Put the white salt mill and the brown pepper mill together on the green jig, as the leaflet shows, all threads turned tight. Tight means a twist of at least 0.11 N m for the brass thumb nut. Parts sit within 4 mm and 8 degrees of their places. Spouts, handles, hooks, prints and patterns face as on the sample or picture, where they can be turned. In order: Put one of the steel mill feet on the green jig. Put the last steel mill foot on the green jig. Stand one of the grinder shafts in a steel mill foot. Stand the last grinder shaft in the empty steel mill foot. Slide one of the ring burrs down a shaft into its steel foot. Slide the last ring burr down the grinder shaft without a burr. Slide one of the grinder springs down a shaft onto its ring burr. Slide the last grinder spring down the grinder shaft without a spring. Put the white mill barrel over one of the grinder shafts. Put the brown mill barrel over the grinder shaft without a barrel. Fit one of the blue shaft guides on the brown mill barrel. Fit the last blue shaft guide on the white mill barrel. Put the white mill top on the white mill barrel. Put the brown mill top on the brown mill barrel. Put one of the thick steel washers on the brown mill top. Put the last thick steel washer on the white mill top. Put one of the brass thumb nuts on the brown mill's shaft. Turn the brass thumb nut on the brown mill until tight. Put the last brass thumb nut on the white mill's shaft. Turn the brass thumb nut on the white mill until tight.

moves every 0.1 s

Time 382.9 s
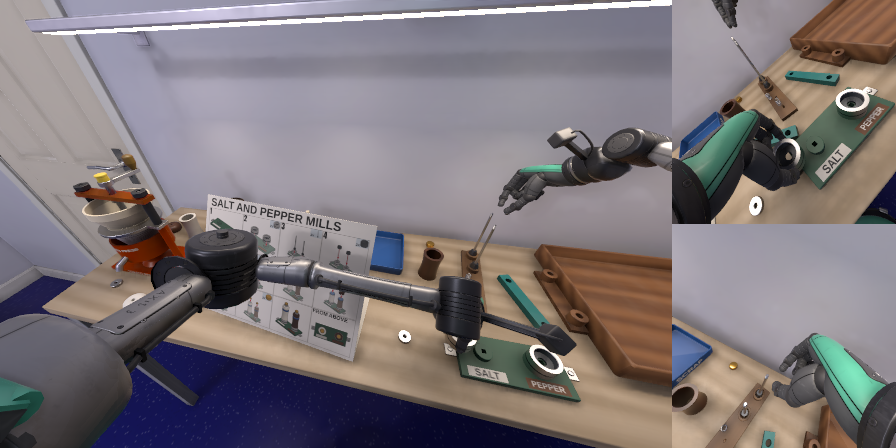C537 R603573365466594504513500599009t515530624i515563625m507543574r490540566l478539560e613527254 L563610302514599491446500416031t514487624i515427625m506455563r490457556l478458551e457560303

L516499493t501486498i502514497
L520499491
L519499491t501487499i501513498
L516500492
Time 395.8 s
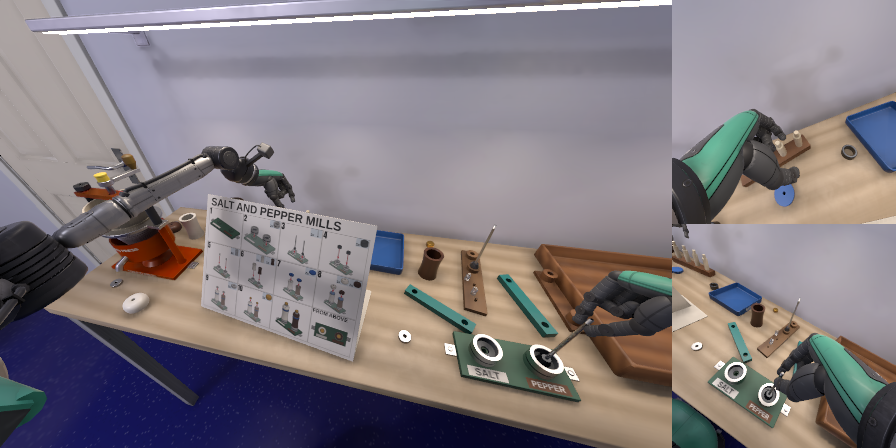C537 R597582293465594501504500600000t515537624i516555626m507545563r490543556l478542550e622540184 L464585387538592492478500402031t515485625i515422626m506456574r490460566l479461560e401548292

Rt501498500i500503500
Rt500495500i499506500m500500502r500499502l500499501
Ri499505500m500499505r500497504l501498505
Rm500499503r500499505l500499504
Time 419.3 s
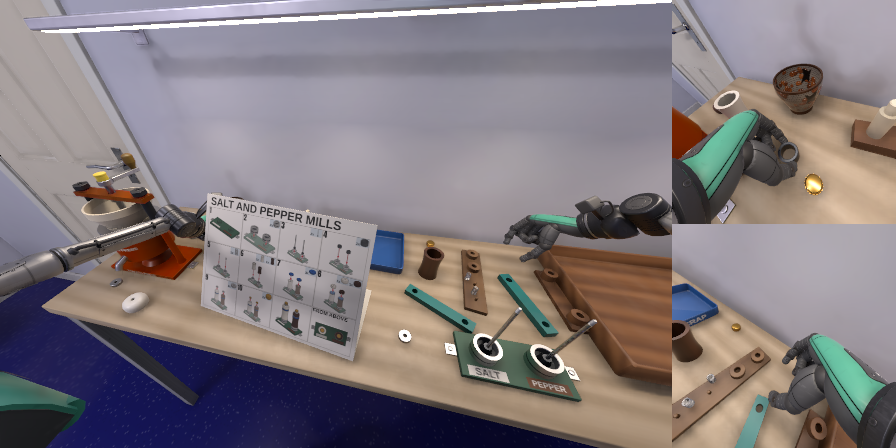C537 R615599353461592499496499600031t515515624i515579625m506543574r490540566l478539559e616542250 L408618387531592524561500421018t515476624i515431626m506456573r490460565l479461559e387550276

Lt501483496i502517496m500500497r500500497
Lt501489498i501512497m500500497r500500497l501499497
Lt501493499i501508498m500500497r500500497
Lm500500497r500500497l500500498
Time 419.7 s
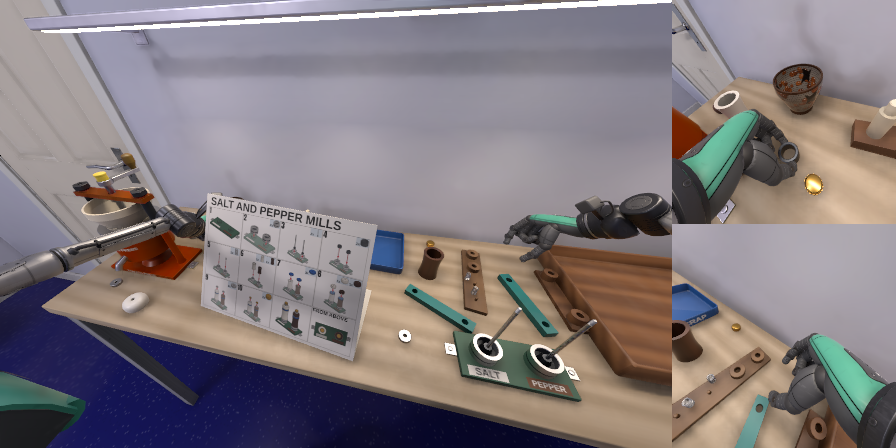C537 R615599353461592499496499600031t515515624i515579625m506543574r490540566l478539559e616542250 L408618387531592524561500421017t515476625i515432626m506456569r490460561l479460555e387550276

L500497500m500500497l500500498
L502486502500503499500m500500497r500499498
L504473504500506499500
L509462507500511500500t501491498m500499499l500499499
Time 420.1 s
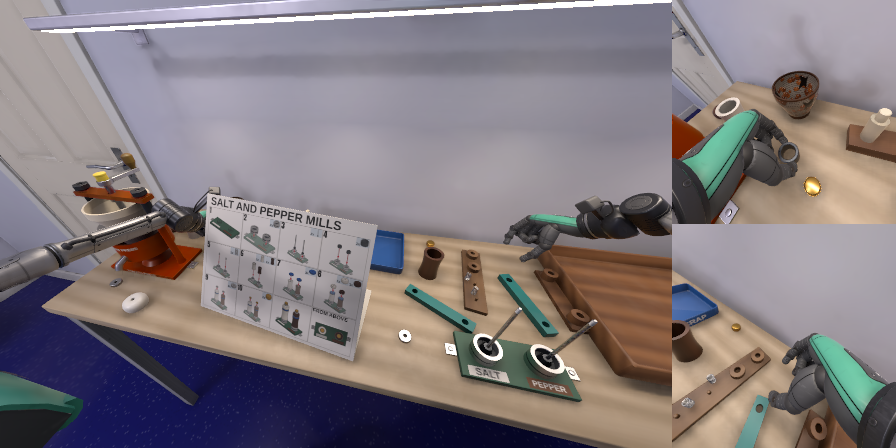C537 R615599353461592499496499600031t515515624i515579625m506543574r490540566l478539559e616542250 L408614388532592523559500419018t515477625i516431625m506456565r490460559l479460553e386548275

L514455510500516500500t501490498m500499499r499499499
L515453512500519500500t501489498i501510498m500499499l500499499e504488508
L516453512500519500500t501488497i501512497r500499499l500499499
L520455509500517500500t501486497i501513497m500500499r500499499
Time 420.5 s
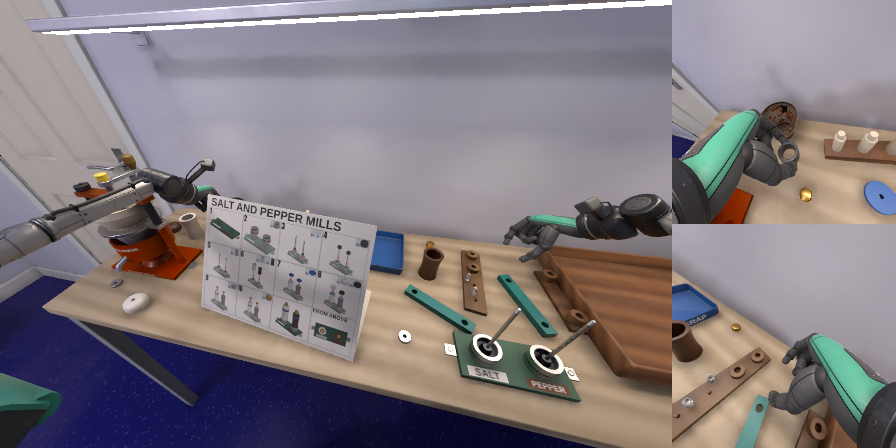C537 R615600354461592499496499600031t515515624i515579625m506543574r490540566l478539559e615542250 L414596392536592515538500408018t515476625i515431625m506455564r490459558l478459552e387544279

L525460503500514500500t502485496i502515496r500499499
L533464495t501483496i502517496r500499499l500500499
L541469488500501500500
L544473484500498500500t501484496
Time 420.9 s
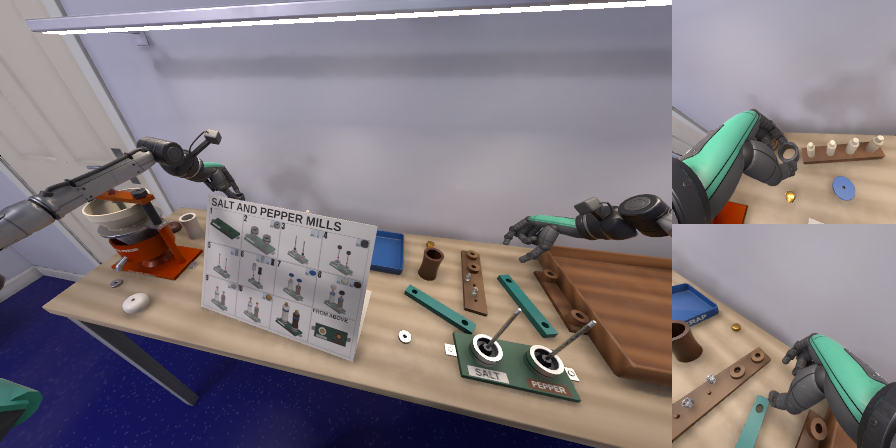C537 R615600354461592499496500600031t515515624i515579625m506543574r490540566l478539559e615542250 L426579392538592509523500403017t515475624i515431625m506455563r490458556l478458551e389542281

L545474482500497499500
L546476481500497499500
L546476482500497500500
L547479481e508494510
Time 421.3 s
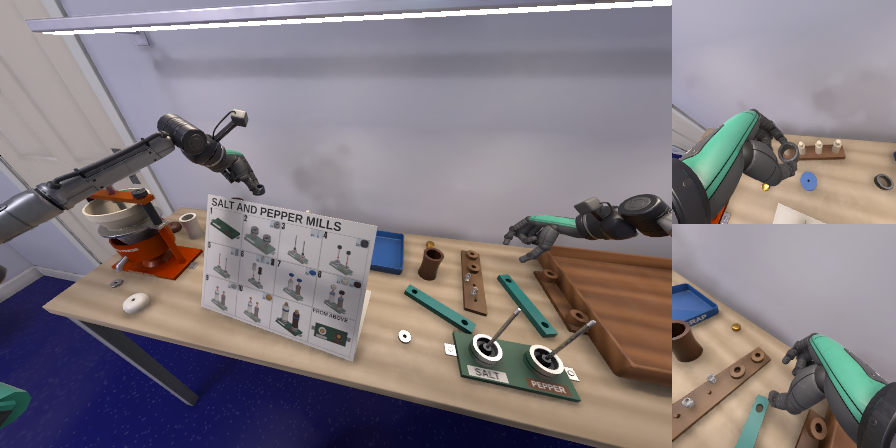C537 R615600354462592499496499600031t515515624i515579625m506543574r490540566l478539559e615542250 L448567383538592512528500404017t515475624i514432626m506455563r490457556l478458551e390541283

L547483479499502500500
L548488478499508500500
L548494477500512500500
L548497476500515499500t501486497i503514496m500499499
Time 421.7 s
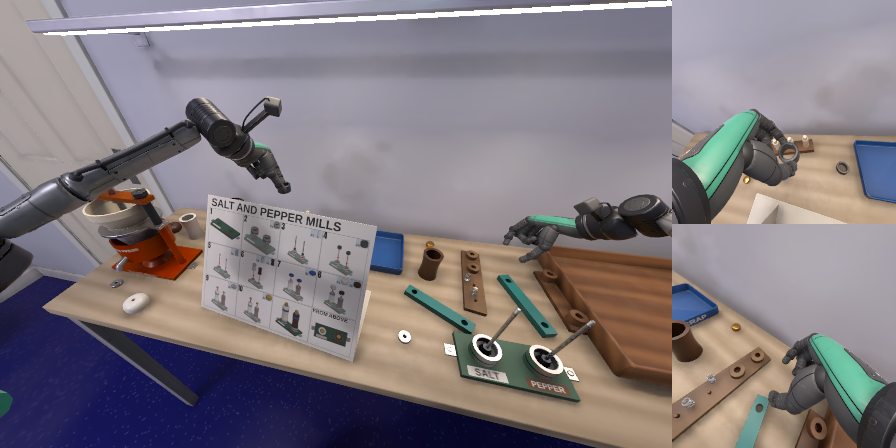C537 R615600354461592499496499600031t515515624i515579625m506543574r490540566l478539559e615542251 L468562374538592508520501402017t515475624i514432626m506455563r490457556l478458551e394540287

L548498476499515499500t501485496i503516495
L548498476500515500500t500490498i502511497e513500512
L549498476500515500500t500493498i501507498e515499513
L549498476500515499500m500501501l501500501
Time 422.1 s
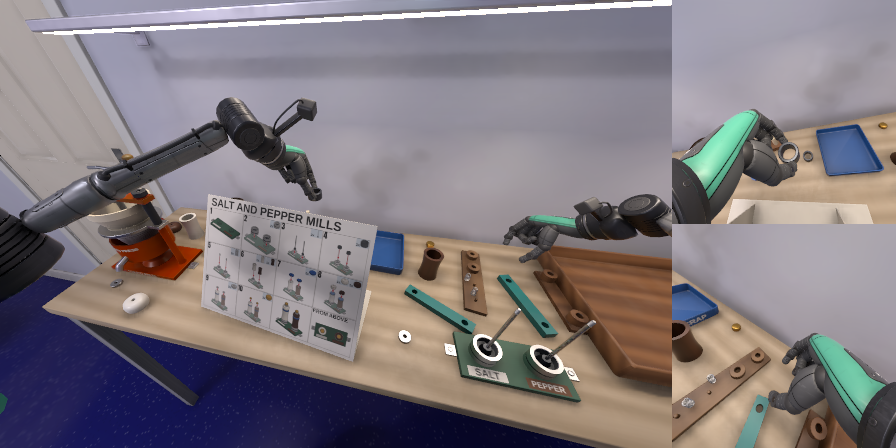C537 R615600354461592499496499600031t515515624i515579625m506543574r490540566l478539559e615542250 L489561363539592499498500400018t515476624i515432625m506454562r490457556l478458551e400540292

L549498476500515499500
L548498476500515500500t501492499m500501502r500500501
L548498476500515500500
L549499476500515499500e526500515
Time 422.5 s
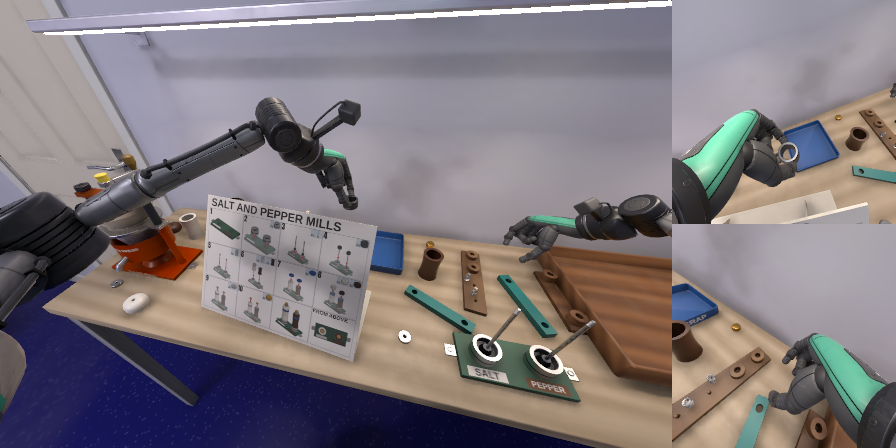C537 R615600354462592499496499600031t515515624i515579625m506543574r490540566l478539559e615542250 L510561352538592491475500403018t514477624i515431625m506456564r490457557l479458552e409542299

L549498476500515499500e529498515
L548498476500515500500t501491498i501508498
L548499474500514500500i501508499
L545502470500510499500
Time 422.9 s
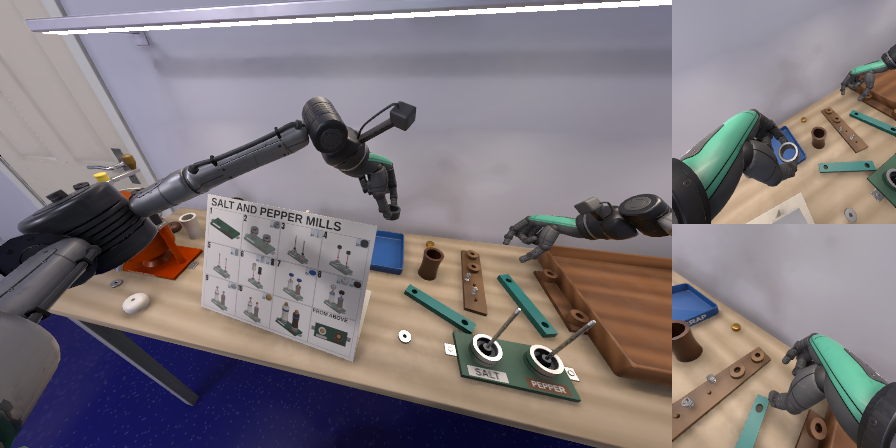C537 R615600354462592499496499600031t515515624i515579625m506543574r490540566l478539559e615542250 L530560341535592482455500411018t515476624i515431625m506456564r490457557l479458552e423542305

L541505466500505499500t501492499
L536509461500500500500e525500506
L533511458500497500500
L531512457500495499500
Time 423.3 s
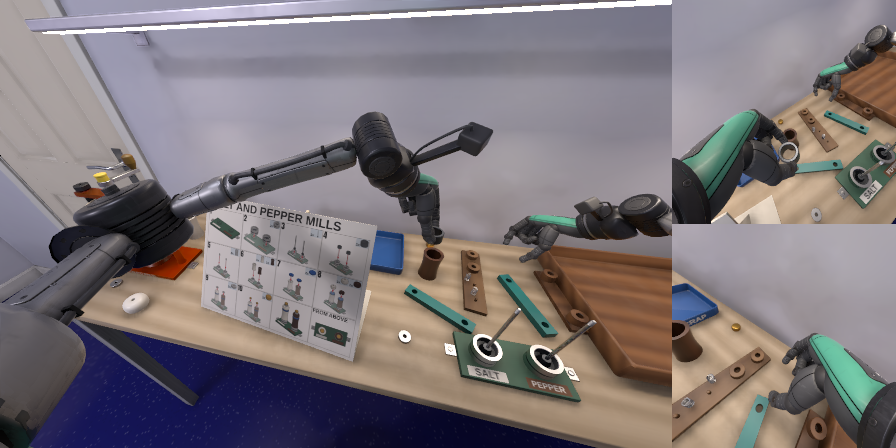C537 R615600354462592499496499600031t515515624i515579625m506543574r490540566l478539559e615542250 L547564325534592482453500412018t515476625i515431626m506456564r490457557l479458552e434542307

L531512457500495499500
L531512457500496500500
L530512459499496500500
L525510466499496500500e532500499
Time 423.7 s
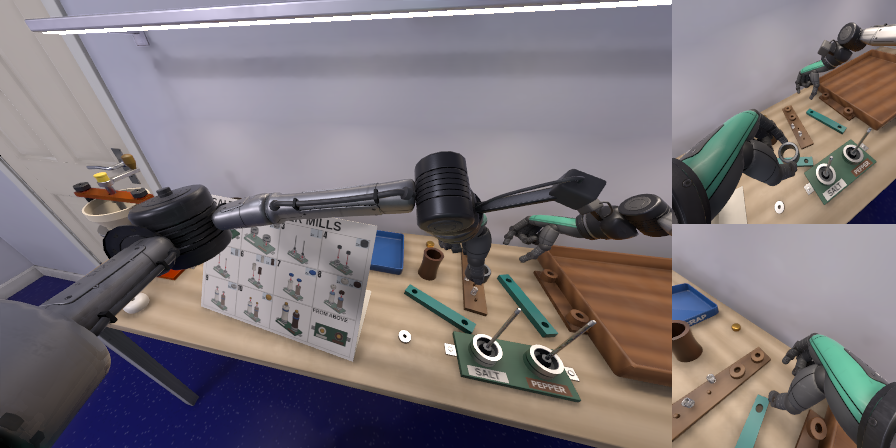C537 R615600354462592499496499600031t515515624i515579625m506543574r490540566l478539559e615542250 L560569307536592484459500409018t515476625i515431626m506456564r490457557l479458552e448545308

L518507475500497500500
L509503487
hold
hold
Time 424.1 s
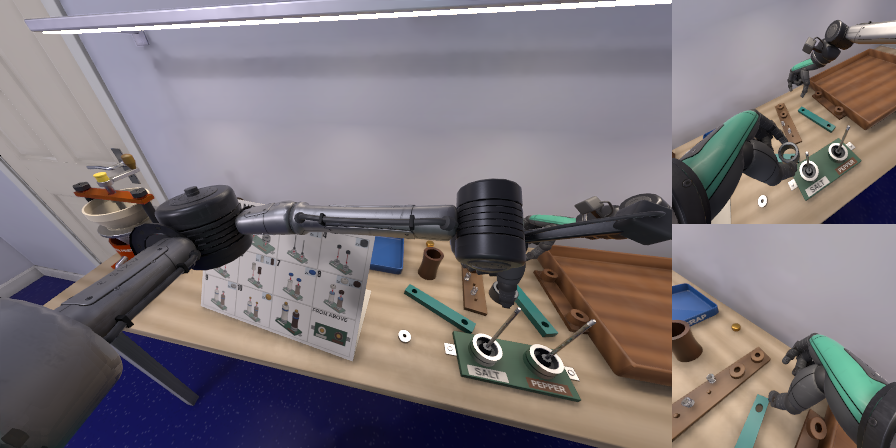C537 R615600353461592499496499600031t515515624i515579625m506543574r490540566l478539559e615542250 L565571300537592485461500408018t515476625i515431626m506456564r490457557l479458552e455544308

hold
hold
hold
L509502496
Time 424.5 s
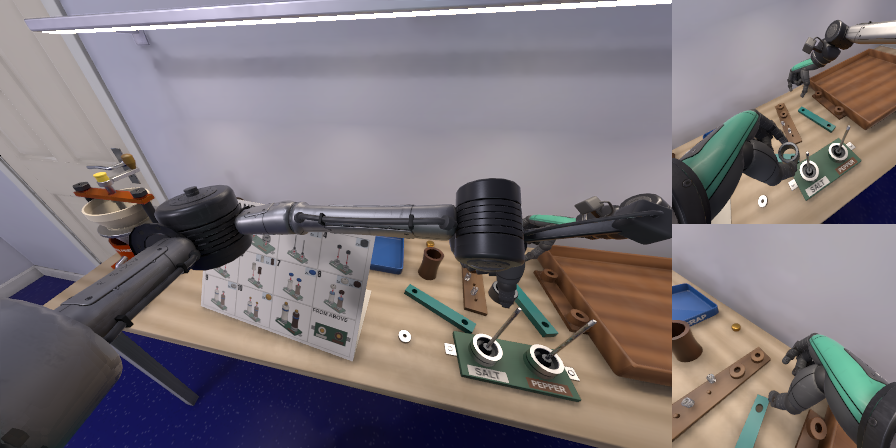C537 R615600353461592499496499600031t515515624i515579625m506543574r490540566l478539559e615542250 L565571300537592485461500408018t515476625i515431626m506456564r490457557l479458552e455544308

L517505493
L518511492
L514517494
L507522497500500500500
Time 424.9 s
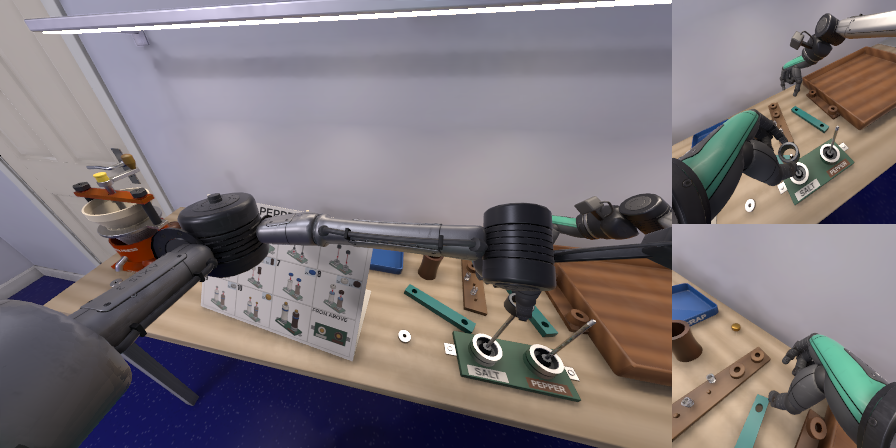C537 R615600353461592499496499600031t515515624i515579625m506543574r490540566l478539559e615542250 L572577297536592485461500408018t515476625i515431626m506456564r490457557l479458552e461546306

L501526499e500509498
L499532500e497512498
L499539500e498517496
L499543499e497519496
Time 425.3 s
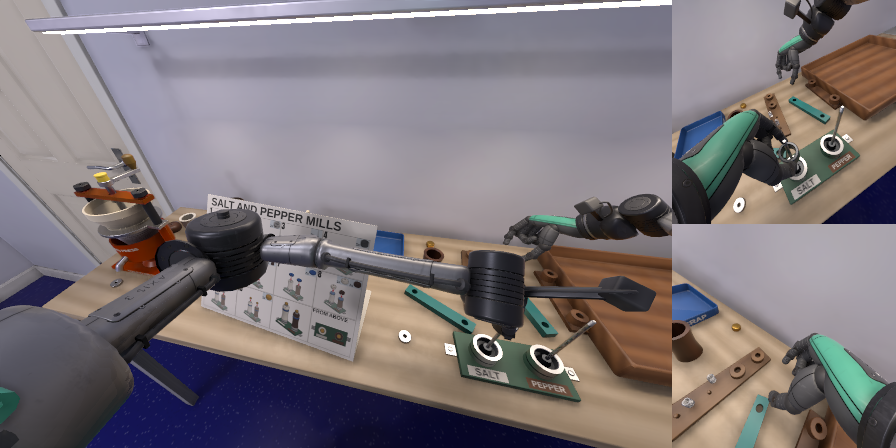C537 R615600354462592499496499600031t515515624i515579625m506543574r490540566l478539559e615542250 L572590297536592485461500408018t515476625i515431626m506456564r490457557l479458552e461552305

L499542499e498518495
L499536500
L499526500t502491498
L499514500t502492498i500508498
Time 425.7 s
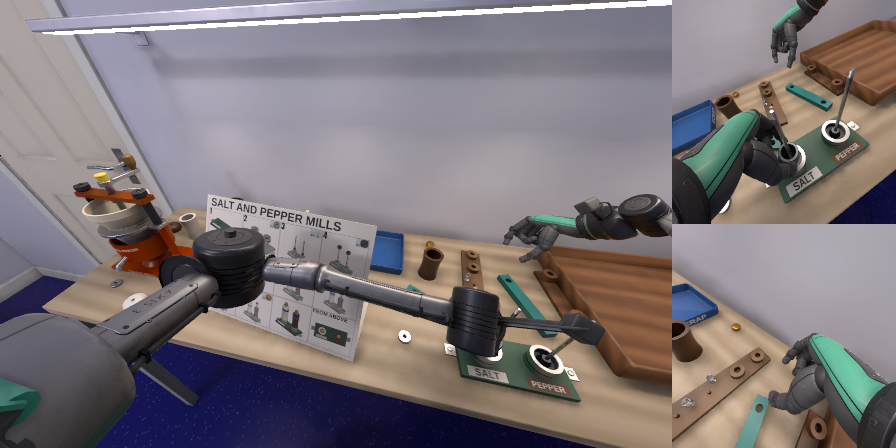C537 R615600354461592499496499600031t515515624i515579625m506543574r490540566l478539559e615542250 L572605297537592485461500408018t515476625i515431626m506456564r490457557l479458552e460559303

hold
L500499500
hold
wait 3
L500499500
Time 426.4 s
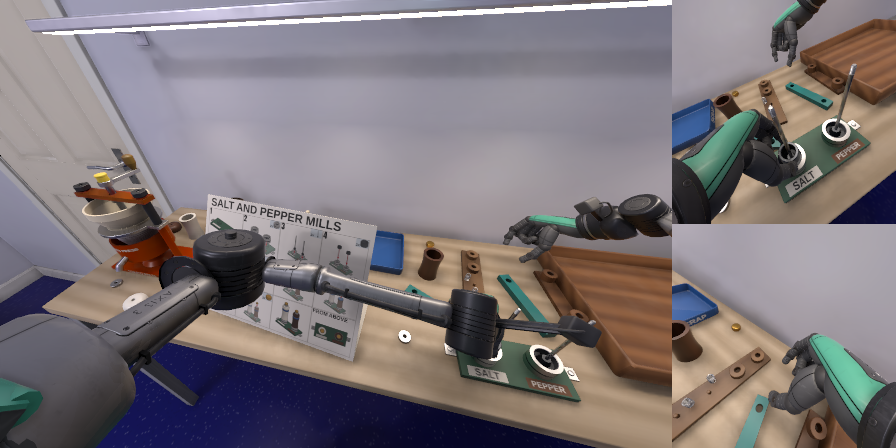C537 R615600354461592499496499600031t515515624i515579625m506543574r490540566l478539559e615542250 L572606297537592485461500408018t516476624i514431625m506456564r490457557l479458552e460560303

hold
Lt499492498
hold
hold
hold
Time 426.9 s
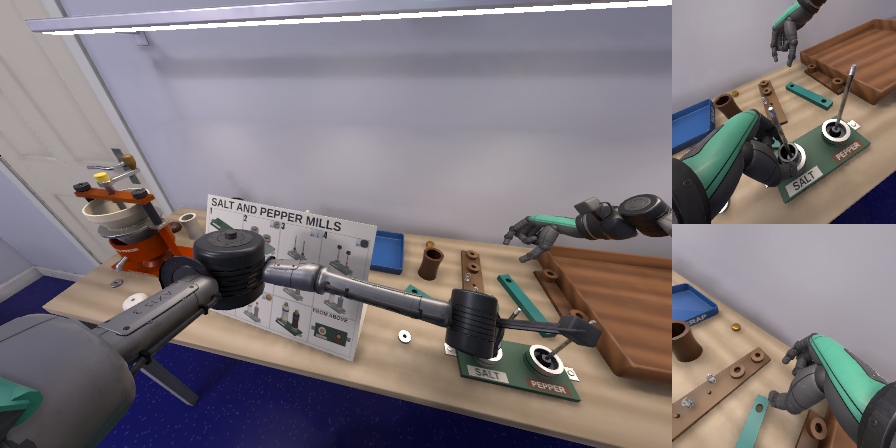C537 R615600354461592499496499600031t515515624i515579625m506543574r490540566l478539559e615542250 L572606297537592485461500408018t514476624i514431625m506456564r490457557l479458552e460560303

hold
L500500500
L500501500
hold
L501501500
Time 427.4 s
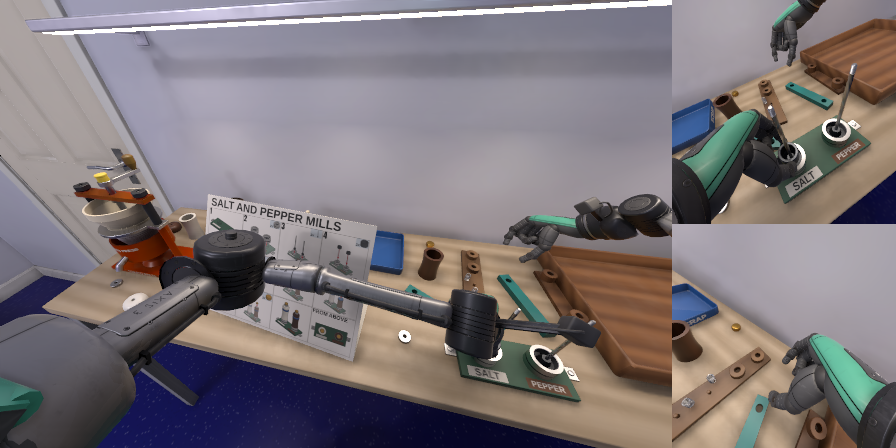C537 R615600354461592499496499600031t515515624i515579625m506543574r490540566l478539559e615542250 L572606297537592485461500408018t514476624i514431625m506456564r490457557l479458552e460560303

L501501500
L500501500
L500502499
L500504499
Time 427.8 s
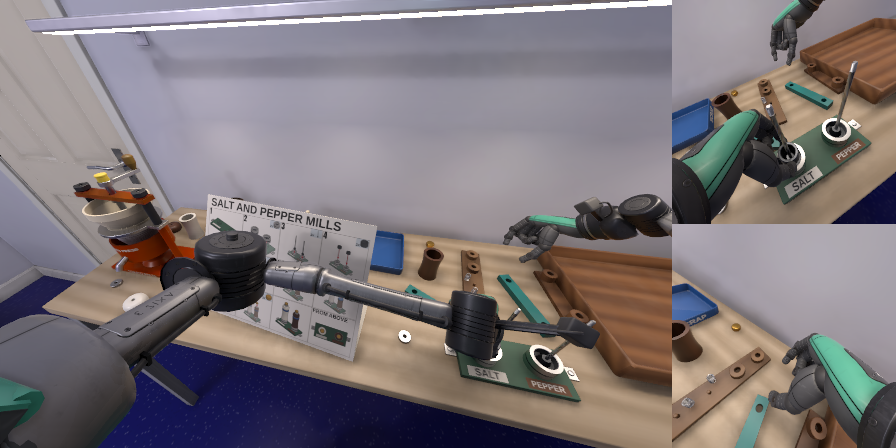C537 R615600354461592499496499600031t515515624i515579625m506543574r490540566l478539559e615542250 L572607297537592485461500408018t514476624i514431625m506456564r490457557l479458552e460560303

L500504500
L499504500
L499505500
L500505500
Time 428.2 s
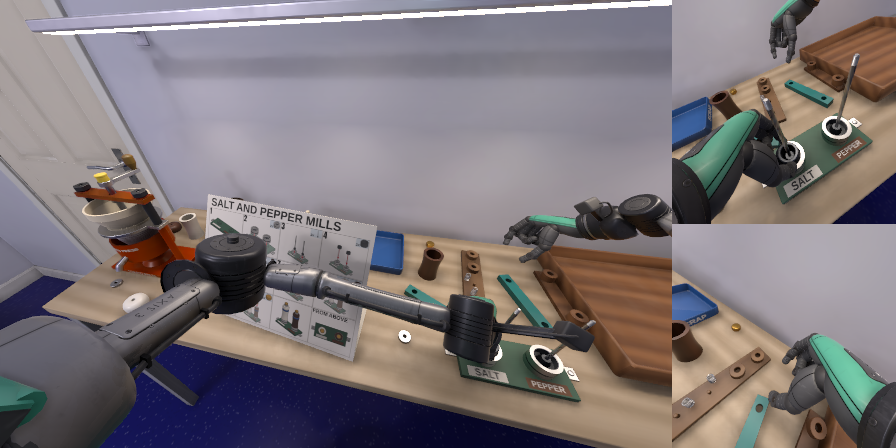C537 R615600354461592499496499600031t515515624i515579625m506543574r490540566l478539559e615542250 L572609297537592485461500408018t514477624i515432625m506456564r490457557l479458552e460561302

L500499500t501490498i502509498
Lt501489498i502510498m500500499r499500499
hold
L500500500m500499499l500500499
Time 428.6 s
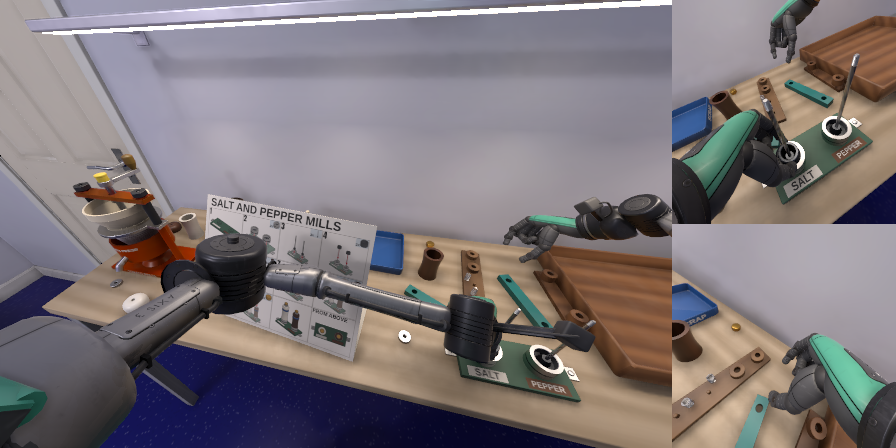C537 R615600354461592499496499600031t515515624i515579625m506543574r490540566l478539559e615542250 L572609297537592485461500408018t515476624i515432625m506456564r490457557l479458552e460561302

hold
hold
R486499503 Lt501491499i501508498
R472498507 Lt500496499i500504499
R459497510 Lt500501500i500499500
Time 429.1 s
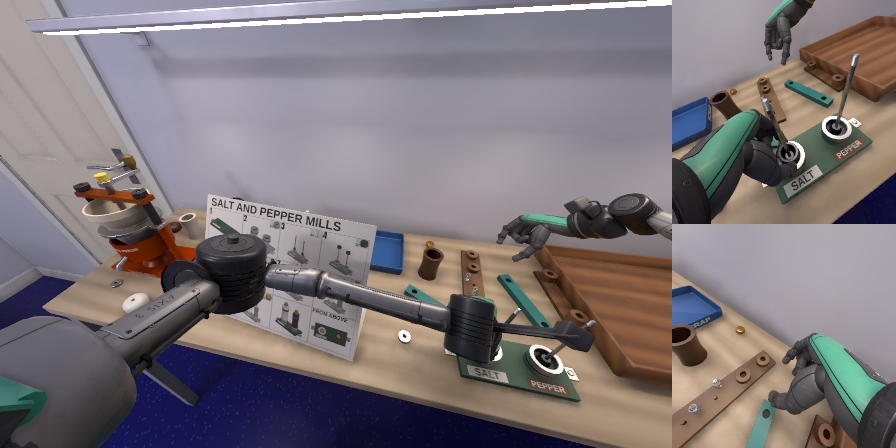C537 R611600354461592499496500600031t515515624i515579625m506543574r490540566l478539559e615541250 L572609297537592485461500408018t514476624i515432625m506455563r489458556l478458551e460561302

R452496512 Li500499500
R447497512e495491508 Lt500502500i500498500
R447497512e492489513 L498498501t500502500i500498500
R448496513 L489490504t500504500i500495500m500500501r500500501l500500501
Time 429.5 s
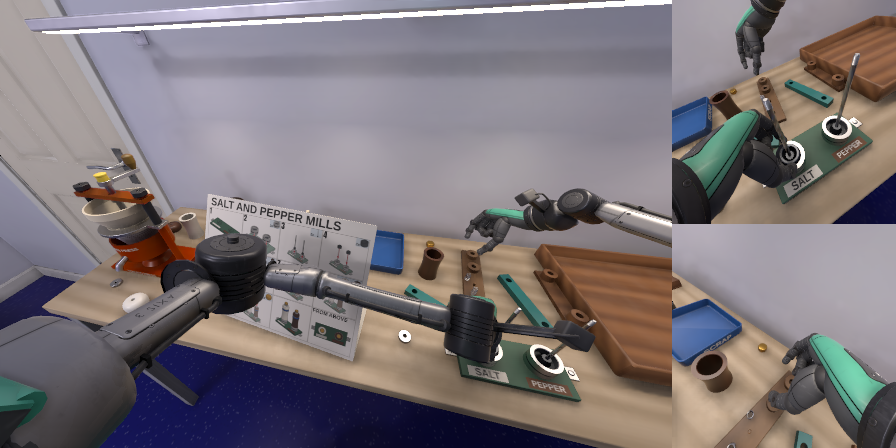C537 R591599359462592499496500600031t515515624i515579625m506543574r490540566l478539559e613538254 L572609297537592485461500408022t514478624i515429626m506455563r490458556l478458551e460561302

R448496513 L479481508500499500500i500495500m500501505r500501504
R448497512 L472473510m500502507l501502505
R448498512e483491519 L470465510500499500500t501501500m500501508r501503504l500501503e471482509
R448500513e480491521 L470458509500499500500r500501505l501502505e471478508
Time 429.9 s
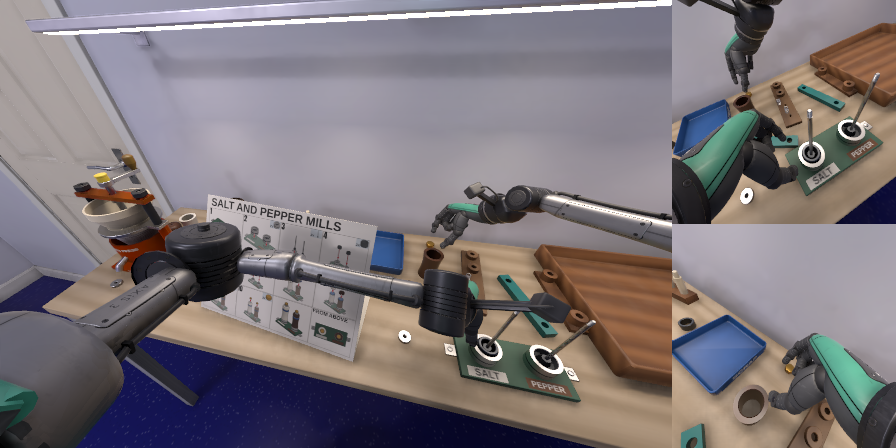C537 R566597365461592498496500600031t515515624i515579625m506543574r490540566l478539559e607535262 L561598301537592485462500407027t514482624i515424626m506457570r490459561l478460555e450556305

R448503512501500500500e477495522 L470454508500498500500t501496500i500503500m500500504r500501506l501501505e473477506
R449507512e474498522 L471452507500498500500t500495500i500505500e474477504
R450510512e471500522 L471452506499498500500i500505500r500500502l500500502e474478502
R450512512e468503522 L471452506499497500500t500496500i500506500e475478501
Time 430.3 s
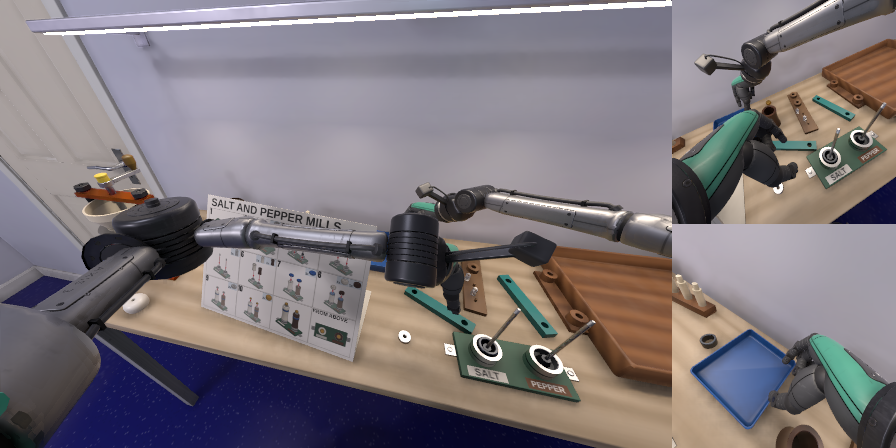C537 R544601371461592498496500600031t515515624i515579625m506543574r490540566l478539559e596534272 L549579305538591486465500406020t515478624i515428626m506457574r490460566l479461560e438547307

R449512512e465505521 L471451507t500496500i500505500e476478500
R449513512e462506520 L471451507500498499500e476478497
R450512512e459508518 L470451507500498499500t500496499i500505499r500500499
R450512512e457511514 L468454507500497500500t500499500i500501500r500499500
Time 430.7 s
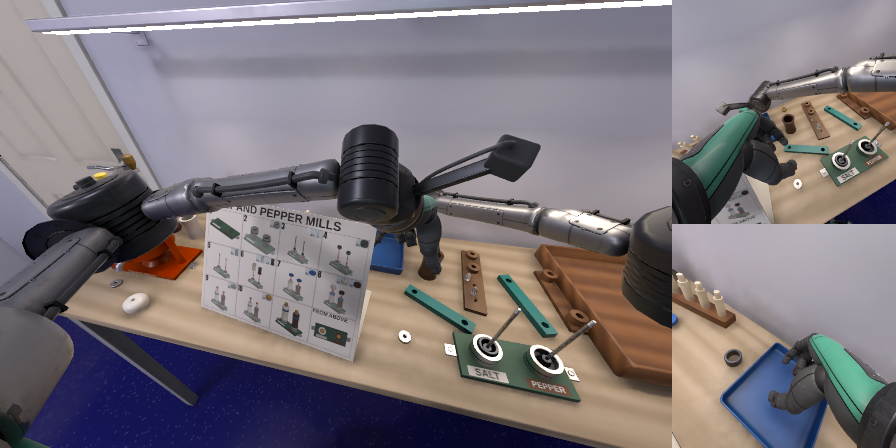C537 R522606376461592498496500600031t515515624i515579625m506543574r490540566l478539559e579537280 L536558308540591488469501405014t515474624i515433625m506457574r490460566l478461560e427538306

R452512511e455514512 L464461508500497500500
R461509509 L456477510499496499500
R471506507 L449493511499496499500
R485504504 L446503512500495500500
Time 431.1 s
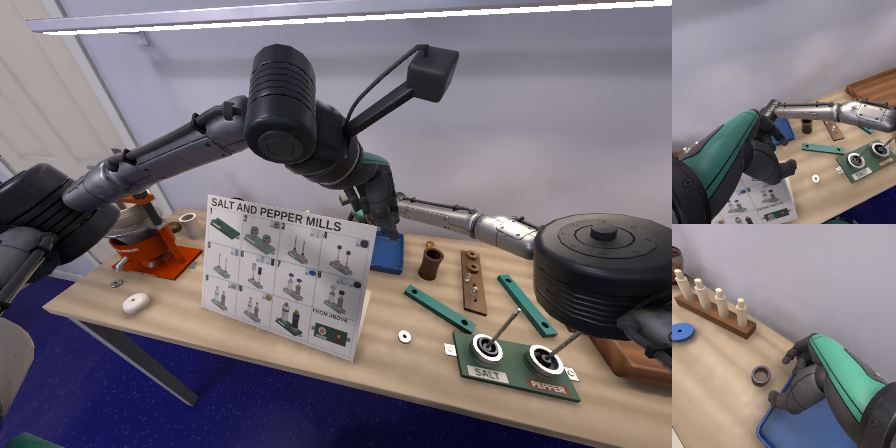C537 R506610379461592498496500600031t515515624i515579625m506543574r490540566l478539559e563543284 L521547311541590489474501403014t515474624i515433626m506457574r490459566l478461560e410535300

R495501501 L446505512500495500500r500501500
L446506512499495499500
R501499500 L446506512499495499500
L446506512500495500500
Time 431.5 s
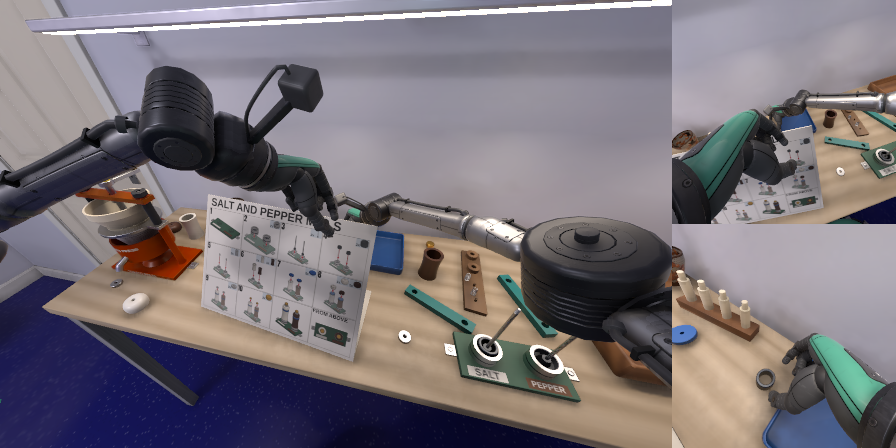C537 R504611380461592498496500600031t515515624i515579625m506543574r490540566l478539559e561543284 L495550318544590492482500402014t515474624i515433626m506457574r490460566l478461560e389536282

L445505512500495500500
L445505512500496499500
L446505512500495499500
L446506512500495500500
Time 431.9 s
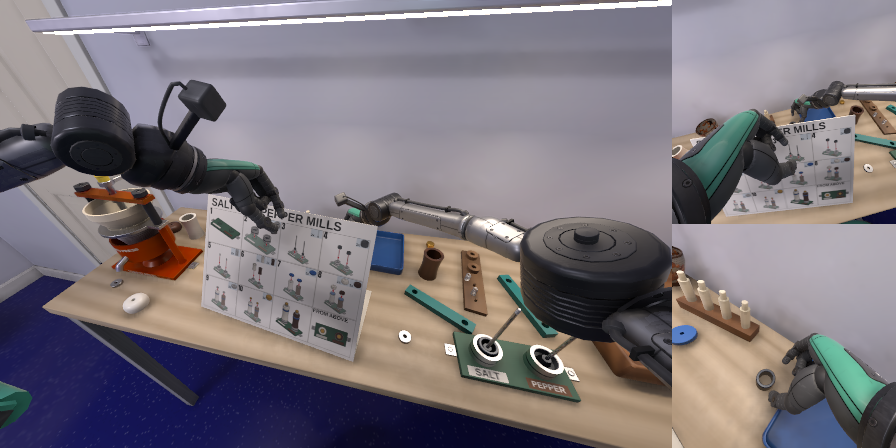C537 R504611380461592498496500600031t515515624i515579625m506543574r490540566l478539559e561543284 L472552323546589495489500401014t515474624i515433626m506457574r490460566l478461560e376531256

L448506512500495500500e491490454
L456504510499496499500e495495465
L468502508500497499500e498496477
L483502505
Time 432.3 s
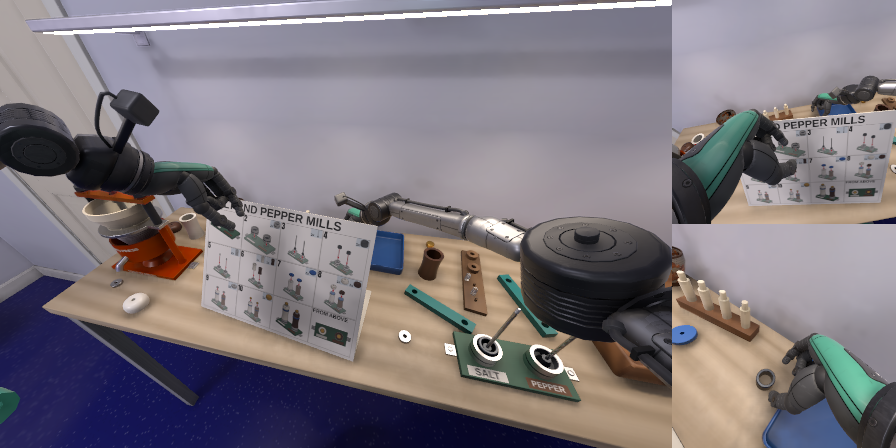C537 R504611380461592499496500600031t515515624i515579625m506543574r490540566l478539559e561543284 L453554328547588498495500400014t515474624i515433626m506457574r490460566l478461560e373528240

L495501501
hold
hold
R492505499 L500499500
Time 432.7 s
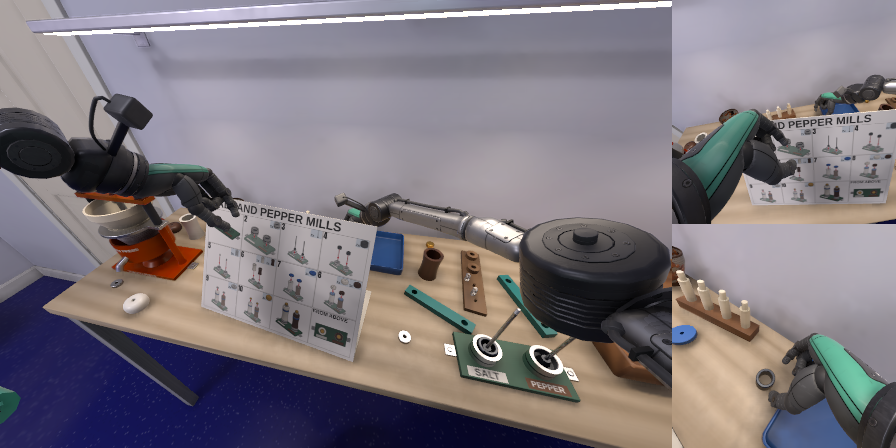C537 R504611380461592498496500600031t515515624i515579625m506543574r490540566l478539559e561543284 L451555328547588498495500400014t515474624i515433626m506457574r490460566l478461560e373527239

R484511498e488512499
R485515497e489516499
R491514498e492515498
R496508499
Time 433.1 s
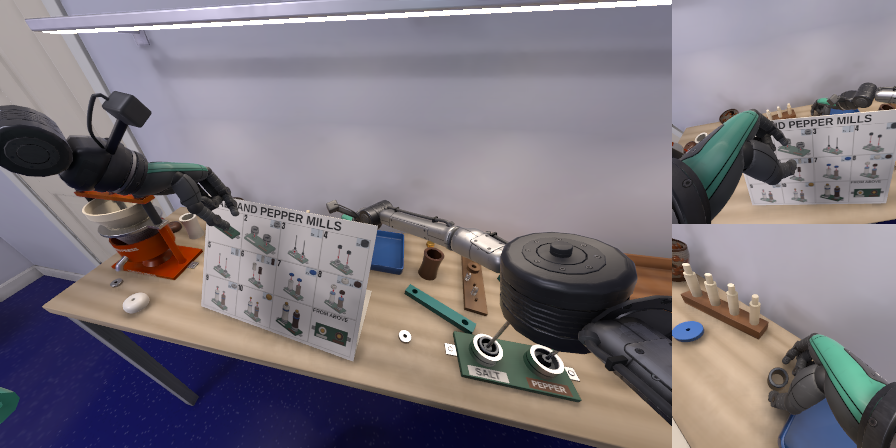C537 R498616379461592498496500600031t515515624i515579625m506543574r490540566l478539559e557549283 L451554328547588498495500400014t515474624i515433626m506457574r490460566l478461560e373527239

hold
R501500500
Rt500503500i500498500
Rt500505500i500495500
